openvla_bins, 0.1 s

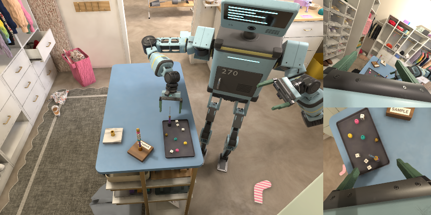R 53 19 1303, -4 93 36, -99 -7 8, 108. L 458 -49 917, -95 27 -16, -31 -83 46, 110. Base. Camera 1046, -1 -71 -71

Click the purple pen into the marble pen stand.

128 136 131 127 128 128 158 128 128 128 128 128 128 255 128 128 128
